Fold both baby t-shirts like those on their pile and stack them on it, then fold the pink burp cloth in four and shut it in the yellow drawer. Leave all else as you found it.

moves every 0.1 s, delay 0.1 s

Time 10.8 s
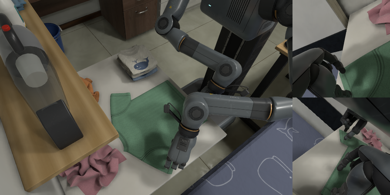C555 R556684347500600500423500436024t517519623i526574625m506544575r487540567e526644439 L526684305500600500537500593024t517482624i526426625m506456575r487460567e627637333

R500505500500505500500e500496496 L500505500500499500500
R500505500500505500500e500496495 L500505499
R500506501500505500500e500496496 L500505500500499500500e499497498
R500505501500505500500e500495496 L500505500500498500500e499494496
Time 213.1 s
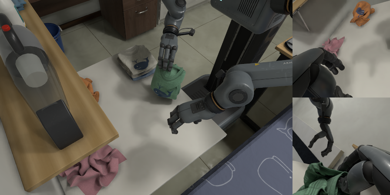C555 R523654389487576437485435425000t517542622i524556625m506556624r487552620e500590509 L535657328500600500599500510059t516491624i527416625m506415625r484415621e646583332

R483481508506484499500e510465514
R482481510506484500500t503518492e510475516
R483482512506484500500e510487518
R484484512506484500500
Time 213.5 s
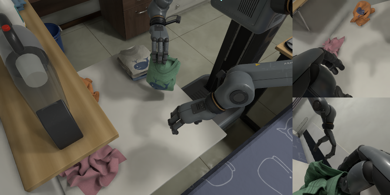C555 R518647391499581441499441419000t516542622i524556625m506556624r487551621e504574514 L535657327500600500599500510059t516491624i527416625m506415625r484415621e646582332

R484487513505485500500
R484490515504486501500e504525522
R485493516503487501500e503526518
R487496515503489501500e502520511
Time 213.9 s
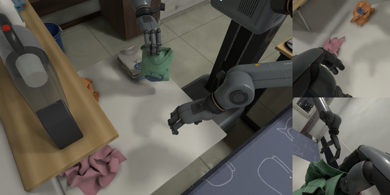C555 R510640398512586450521449417000t516542622i524556625m506556624r487551620e506579523 L535657327500600500599500510059t516491624i527416625m506415625r484415621e646583332

R489497514502490500500t502513495i499490496m500496498e501515506
R490498513502491500500t502506498i499493498m500498499e501513505
R490497514501491501500e501514505
R490498514501492501500e501512504
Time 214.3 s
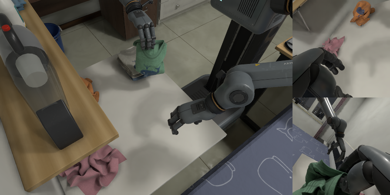C555 R505639404518587455532452419000t516542622i524556625m506556624r487551620e507586527 L535657327500600500599500510059t516491624i527416625m506415625r484415621e646583332

R490499514501493500500e501509503
R491499513501493500500
R491499513501493501500
R491500513501494501500
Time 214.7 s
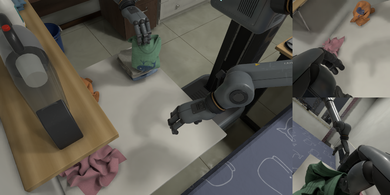C555 R501639411523588459543453423000t516541622i524556625m506556624r487551620e508590528 L535657327500600500599500510059t516491624i527416625m506415625r484415621e646583332

R491499513501495500500
R491499513501496500500e500507502
R493500510500497500500
R497501505
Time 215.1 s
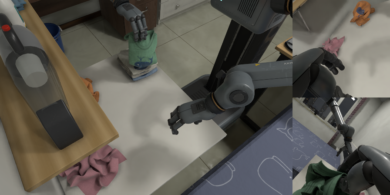C555 R497638417525589462549455426000t516541622i524556625m506556624r487551620e508592529 L535657327500600500599500510059t516491624i527416625m506415625r484415621e646582332

R500500501
hold
hold
hold
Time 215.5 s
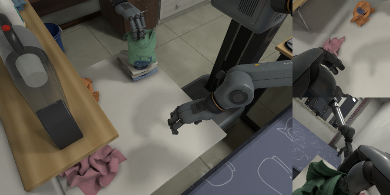C555 R496638418526589462550454427000t516541622i524556625m506556624r487551620e508592529 L535657327500600500599500510059t516491624i527416625m506415625r484415621e646582332

hold
L500499501
hold
L501499500
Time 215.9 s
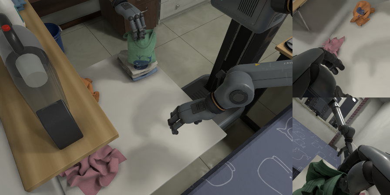C555 R496638418526589462550454426000t516541622i524556625m506556624r487551620e508592529 L535657328500600500599500510059t516491624i527416625m506415625r484415621e646582332

hold
hold
hold
hold
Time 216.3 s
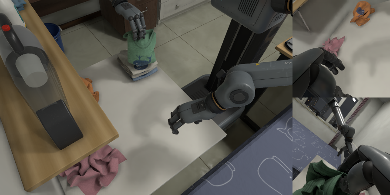C555 R496638418526589462550454426000t516541622i524556625m506556624r487551620e508592529 L535657328500600500599500510059t516491624i527416625m506415625r484415621e646582332

hold
hold
hold
hold
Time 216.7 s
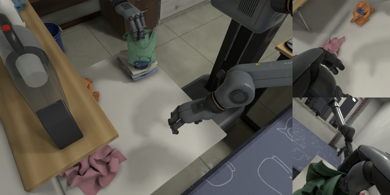C555 R496638418526589462550454426000t516541622i524556625m506556624r487551620e508592529 L535657328500600500599500510059t516491624i527416625m506415625r484415621e646582332

hold
hold
R502500498501496501500
R505501497502492501500
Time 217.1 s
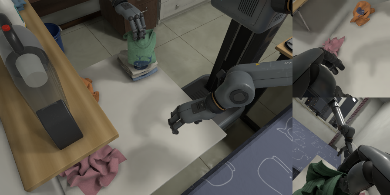C555 R496638418526589462550454426000t516541622i524556625m506556624r487551620e508592529 L535657328500600500599500510059t516491624i527416625m506415625r484415621e646582332

R506502496502491501500
R506503496501491501500
R505502497500491501500
R505503497500492501500
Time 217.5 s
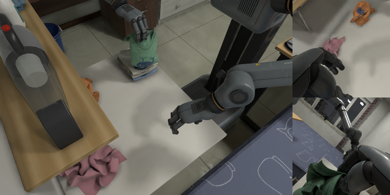C555 R498639417528590467558457431000t516541622i524556625m506556624r487551620e505595524 L535657328500600500599500510059t516491624i527416625m506415625r484415621e646582332

R505503497501493500500
R504504497501494500500
R503504498500495500500
R501505499500497500500 L500500500500501500500
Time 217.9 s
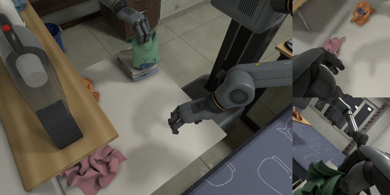C555 R500641416531590471566457438000t516541622i524556625m506556624r487551620e504597520 L535657328500600500599500510059t516491624i527416625m506415625r484415621e646582332

R500505500
R500506501 L499500501
R500507501499500499500 L499500502500501500500
R499508502 L499500502500502500500
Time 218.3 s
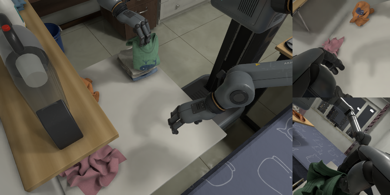C555 R501643415532591472568458441000t516541622i524556625m506556624r487551620e503599519 L535657328500600500600500509059t516491624i527416625m506415625r484415621e646582332

R499508503498500499500 L498499502500502500500
R498508503498500498500 L498499503500503500500
R496508504497500497500 L499499505500504500500
R494508507497501496500 L499499506500504500500r500502500
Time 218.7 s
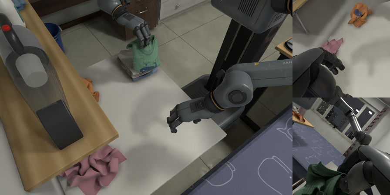C555 R500647416534589470568454442000t516541622i524556625m506556624r487551620e504601519 L535657329500600500600500506059t516491624i527416625m506415625r484415621e645582331

R492508510496502495500e504514506 L499498507500505500500t501496500i500502500m500501500
R491508512495503495500e507519510 L500497509500506500500t500499500m500502500
R490509514495503494500e507520508 L501496510500507500500t500498500m500501500r500502500
R489508515494503494500e508519508 L500496511500508500500t500494500i500504500m500503500r500503500
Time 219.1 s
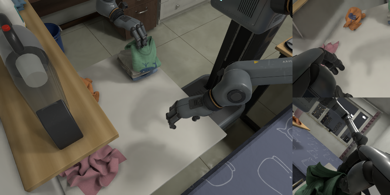C555 R497650420539585464563447443000t516541622i524556625m506556624r487551620e505607522 L534656332500600500600500498056t517489624i527417625m506416625r484417621e645582332

R489509514494503494500e509521507 L500497511500508500500t501500500i500501500m500501500
R490510513495503494500e509521505 L500497511500508500500t500496500i500503500m500502500r500502500
R491510512495503495500e509521504 L500496510500508500500t500499500i500501500m500502500
R492510511495503495500e509521503 L500497510500508500500t500498500i500502500m500501500r500502500
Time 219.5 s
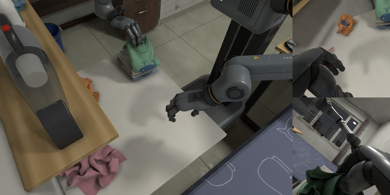C555 R493654426545577455555437445000t516541622i524556625m506556624r487551620e509616524 L534655336500600500599500486051t517487624i527420625m506418625r484419621e644581332

R492511510495503496500e509521501 L500497510500507500500t500493499i500505499m500503499
R492511510496503496500e509520500 L500497510500507500500t500501500i500501500m500501500r500502500
R493511510496503496500e510521499 L500497510501508500500t500497500i500502500m500502500r500502500
R494512509496503496500e510520499 L500497510501508500500t500501500r500502500
